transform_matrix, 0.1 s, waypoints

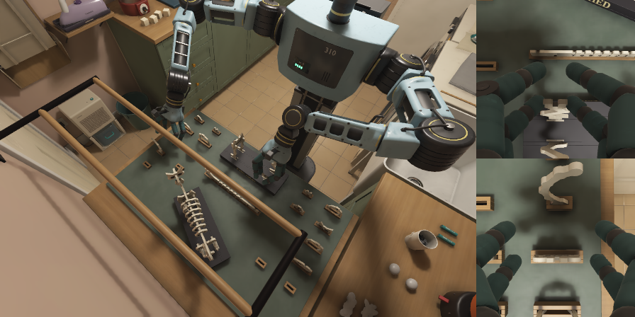R 556 -336 959, 50 1 -87, 1 -100 0, 71, tips 19 -44 131, 19 43 131, -19 43 131, -19 -43 131. L 493 78 1025, 57 0 -82, 0 -100 0, 17, tips 19 17 131, 19 -16 131, -19 -18 132, -19 18 131. Base. Camera 778 194 1661, -39 -30 -87, -63 78 1
right matrix: 0.866 0.008 0.501 0.556 0.005 -1.000 0.007 -0.336 0.501 -0.004 -0.866 0.959; gripper: 0.071; thumb: 0.019 -0.044 0.131; index: 0.019 0.043 0.131; middle: -0.019 0.043 0.131; ring: -0.019 -0.043 0.131
left matrix: 0.823 0.003 0.568 0.493 0.002 -1.000 0.002 0.078 0.568 0.000 -0.823 1.025; gripper: 0.017; thumb: 0.019 0.017 0.131; index: 0.019 -0.016 0.131; middle: -0.019 -0.018 0.132; ring: -0.019 0.018 0.131
base: 0.000 0.000 0.000

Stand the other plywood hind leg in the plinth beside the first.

right matrix: 0.866 0.008 0.501 0.557 0.005 -1.000 0.007 -0.335 0.501 -0.004 -0.866 0.958; gripper: 0.070; middle: -0.019 0.044 0.131
left matrix: 0.652 0.003 0.758 0.466 0.005 -1.000 -0.001 0.078 0.758 0.005 -0.652 1.033; index: 0.019 -0.017 0.131; middle: -0.019 0.000 0.124; ring: -0.019 0.002 0.125
